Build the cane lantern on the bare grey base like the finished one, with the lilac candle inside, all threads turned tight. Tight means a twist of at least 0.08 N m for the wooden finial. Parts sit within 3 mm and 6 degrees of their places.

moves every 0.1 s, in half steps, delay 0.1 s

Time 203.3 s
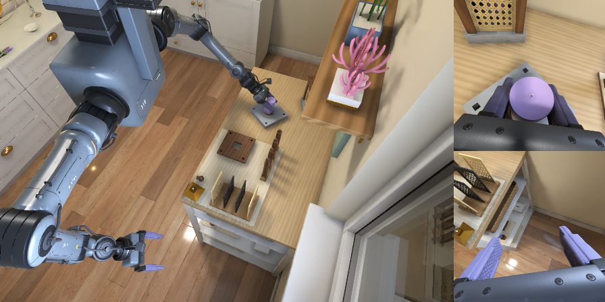C558 R439750305562577511516501401094e406624284 L561793512571565475467499406054e459697551

hold
hold
hold
L501494501
L501488501
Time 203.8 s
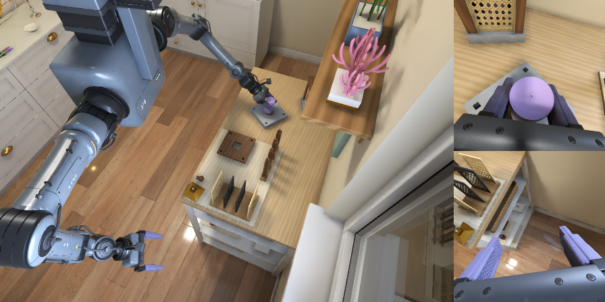C558 R438750305562578511516501401094e406624284 L560793511571565475467499406054e459697551

hold
hold
L499500499
hold
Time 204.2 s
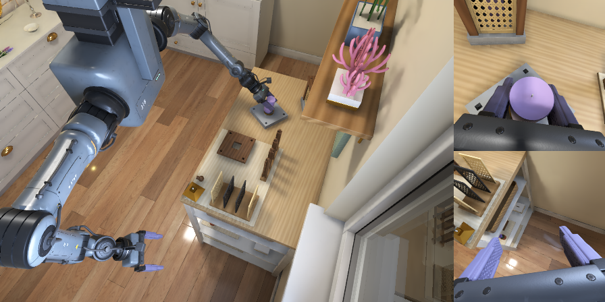C558 R438750305562578511516501401094e406624284 L561792512571565475467499405054e459696552

hold
L500502500500500497500
L500504497498500496500
hold
hold
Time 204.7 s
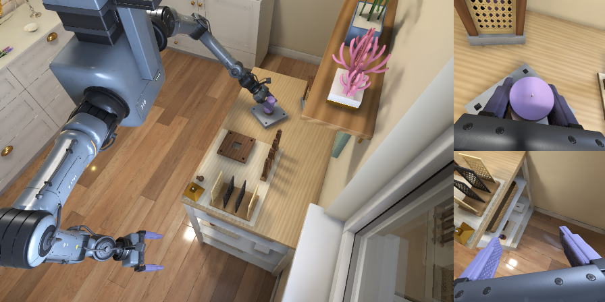C558 R438750305562578511516501401094e406624284 L561792511572564474467499406054e458697551

L500500503
hold
hold
hold
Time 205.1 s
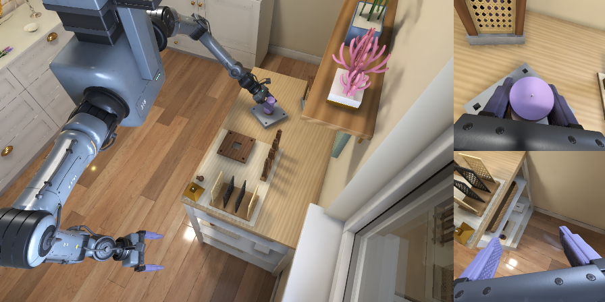C558 R438750305562578511516501401094e406624284 L560793511573564474467499406054e458697551

L501500501
L501504501
L500506500
L499506499
L499506499
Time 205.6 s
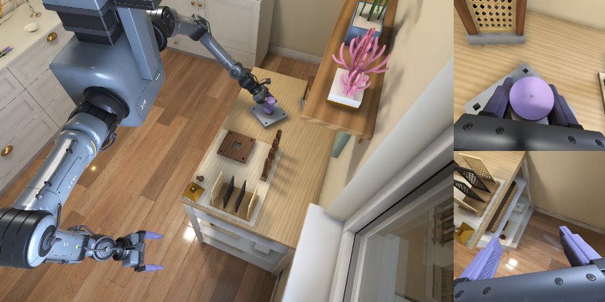C558 R438750305562578511516501401094e406624284 L561793512573564474467499405054e459697551

hold
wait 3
L496504499
hold
L499506501
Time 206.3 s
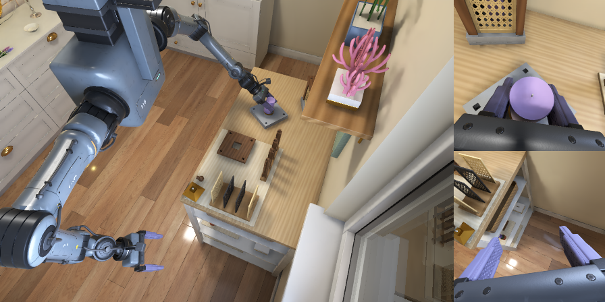C558 R438750305562578511516501401094e406624284 L561793512573564474467499405054e459697551

hold
L499506499
L499504499
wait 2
L497506497
L496506496
L494504495
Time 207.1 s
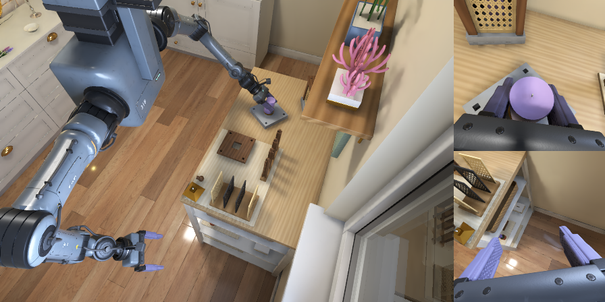C558 R438750305562577511516501401094e406624284 L561793512573564474467499405054e459697551

L493506496
hold
L493506499
L490508499
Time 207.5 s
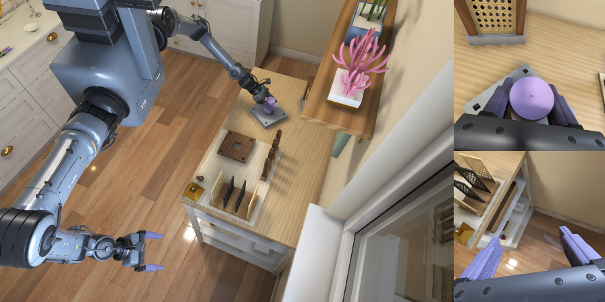C558 R439750305562577511516501401094e406624284 L561793511573563475467500405054e458697551

L492508500
L493508502
L494508503
L497508503
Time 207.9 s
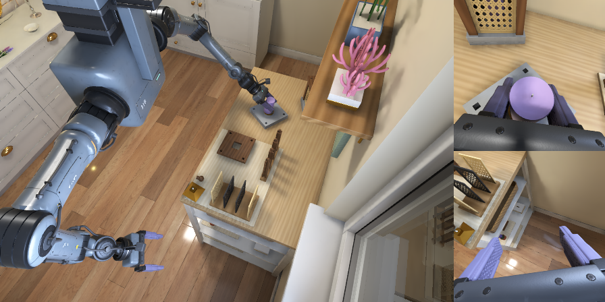C558 R439750305562577511516501401094e406624284 L560793512573563474467499405054e458697551

L497506506
L497506506
L500506506
L502506504
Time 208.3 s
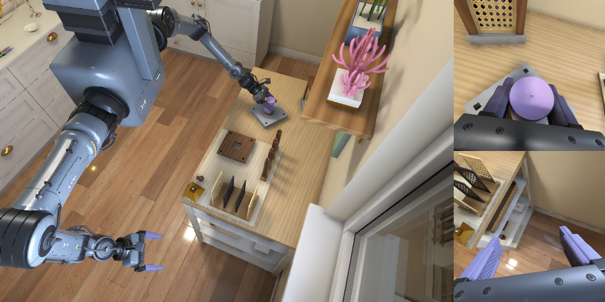C558 R438750305562578511516501401094e406624284 L561793512573564474467499405054e458697551

L503506503
L500504500
L499504499
hold
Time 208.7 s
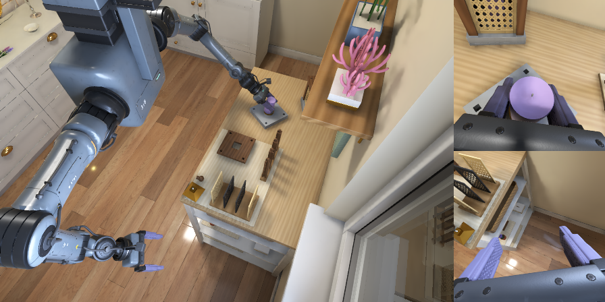C558 R438750305562578511516501401094e406624284 L561793512573564474467499405054e459697551

L499506501
hold
L497506500
L496506502500498500500
hold
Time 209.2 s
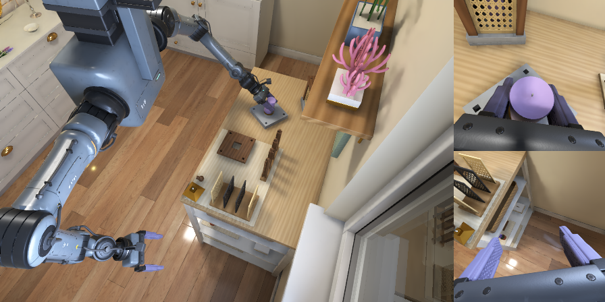C558 R439750305562577511516501401094e406624284 L561793512573564475468499405054e459698550

L497506500
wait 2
L496504499
L494504497
L494506495
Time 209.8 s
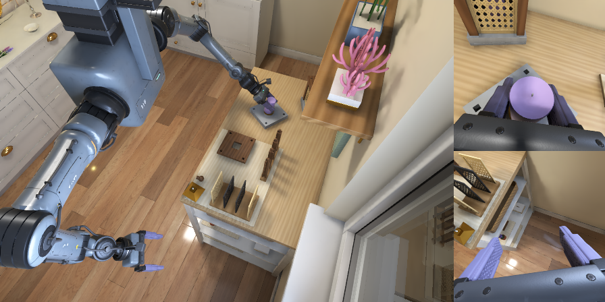C558 R439750305562577511516501401094e406624284 L561793512573564475468500405054e459698550

L493506493
L491506492
L490508493
L488508492
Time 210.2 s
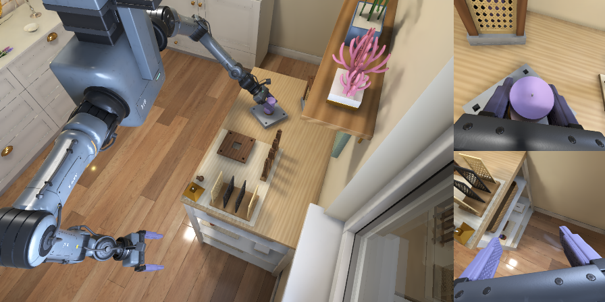C558 R439750306562577511516501401094e406624284 L561793511573563475468500405054e459698550

L488508492
L487508493
L487508493
L488510492
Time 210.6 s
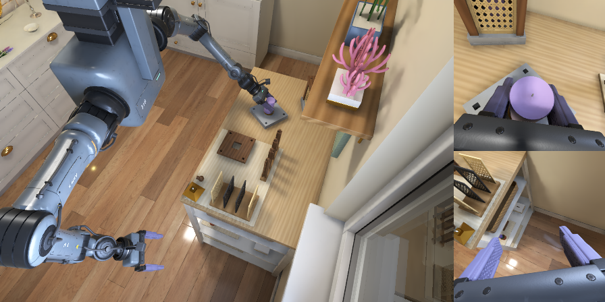C558 R439750306562577511516501401094e406624284 L560793511574563476468500405054e458698551

hold
L490508493
hold
L493508496
hold
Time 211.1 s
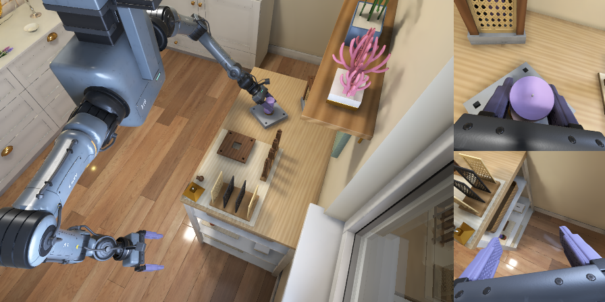C558 R439750306562577511516501401094e406624284 L560793511574563476469500405054e458697551

L494508497
L496506499
L499506501
L499506504
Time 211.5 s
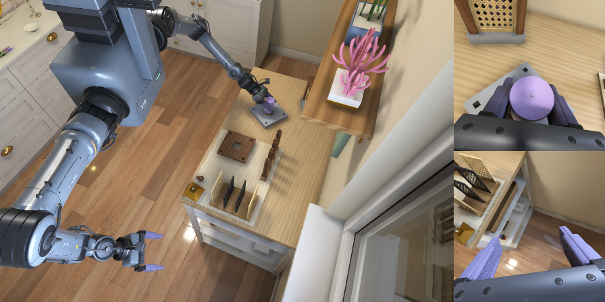C558 R439750305562577511516501401094e406624284 L560793512573563475468499405053e458697551

L500506506
L503506506
L503504508
hold
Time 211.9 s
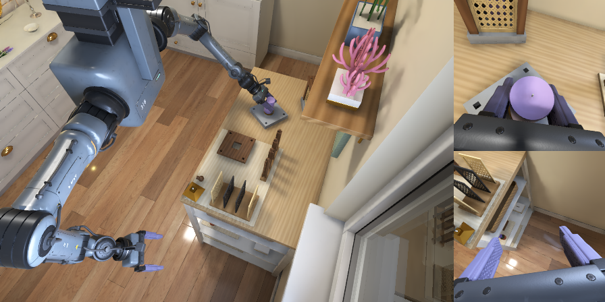C558 R438750305562578511516501401094e406624284 L561793512573564475468499405054e458697551

L497504503
L496504502501498499500
hold
hold
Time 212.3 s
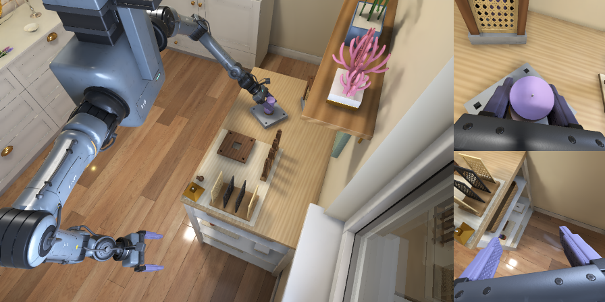C558 R439750305562577511516501401094e406624284 L560793512574563475469499405054e458697551

L497506503
L500506506
L502506504
L503506506
L500504506
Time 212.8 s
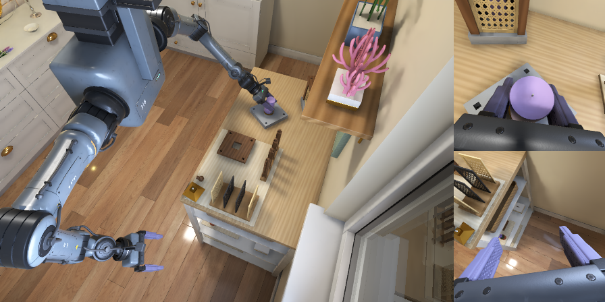C558 R438750305562578511516501401094e406624284 L561793512573563475469499405054e458697551

L497504503503498500500
hold
L496504502501498501500
hold
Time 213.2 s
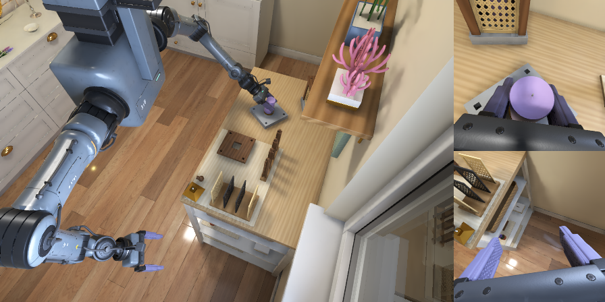C558 R439750305562578511516501401094e406624284 L561793512574563477470499405054e458698551

L496506502
hold
L497508500
L497508500500500500500
hold
L497506503
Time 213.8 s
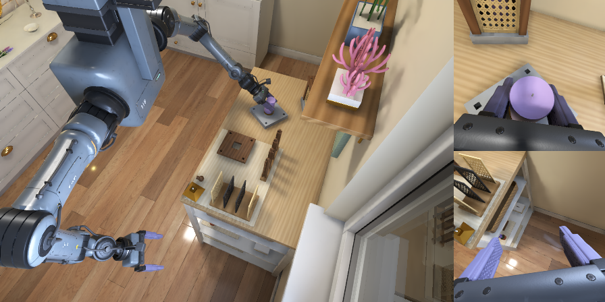C558 R439750305562577511516501401094e406624284 L561793512574564477471499404054e458698550

L499506501
L500504500
hold
L500504500
L501504499
L501504496
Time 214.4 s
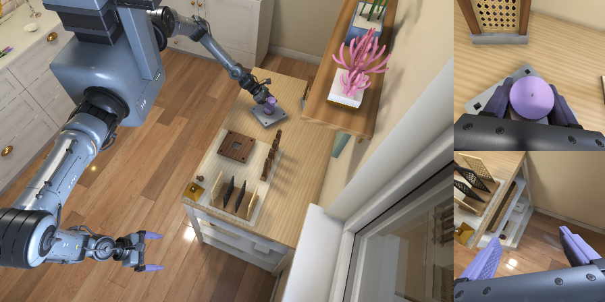C558 R438750305562578511516501401094e406624284 L561793512574564477471499404054e459698550

L500504494
L498504493
L498504493
L497504492
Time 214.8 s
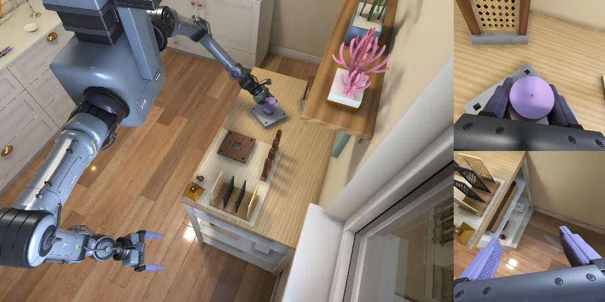C558 R439750306562577511516501401094e406624284 L562794512574564477471500404054e459698550

L495504490
L493506490
L491506489
L490506488
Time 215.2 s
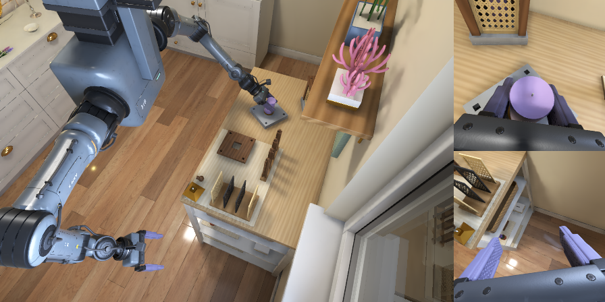C558 R439750306562577511516501401094e406624284 L562793511574563478471501404054e459698550

L487508488
L485508486
L484510485
L485510486
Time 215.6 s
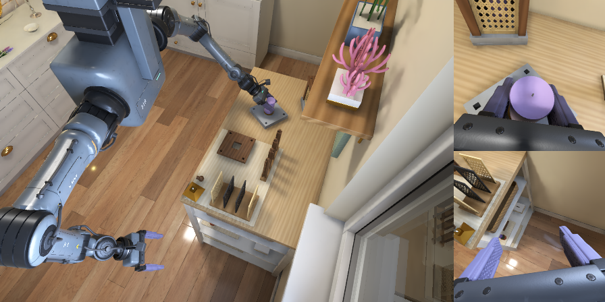C558 R439750306562577511516501401094e406624284 L561793511575563478471501404054e458698550

L487510488
L488510489496502504500
L491510492497504503500
L493508493497504503500
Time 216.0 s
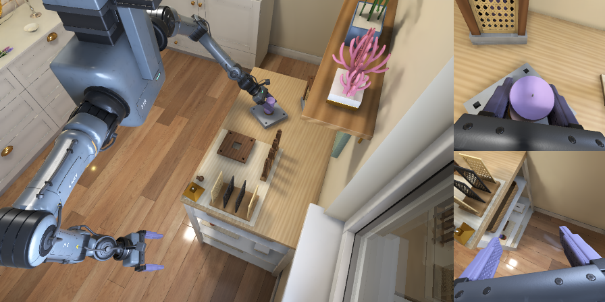C558 R439750306562577511516501401094e406624284 L560793511574563477470501405054e458698550

L494508495
L496508496499502501500
hold
L494508497499502501500
